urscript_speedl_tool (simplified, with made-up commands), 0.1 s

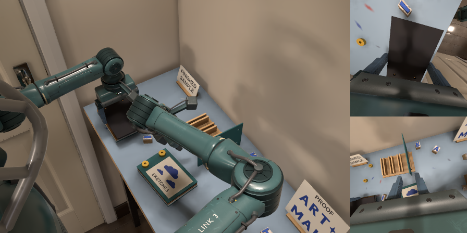R 6 816 628, 47 83 28, 50 1 -86, 33. L -207 923 817, 0 100 0, -86 0 -51, 102. Base. Camera 978, -3 76 65, 100 4 0

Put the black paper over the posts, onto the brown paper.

right: speedl(in_tool([0.000, 0.000, 0.000, 0.00, 0.00, 0.00]), a=5)
right: rq_move(178)
left: speedl(in_tool([0.003, -0.004, 0.003, 0.00, 0.00, 0.00]), a=5)
left: rq_move(32)
set_base([0.000, 0.000, 0.00])
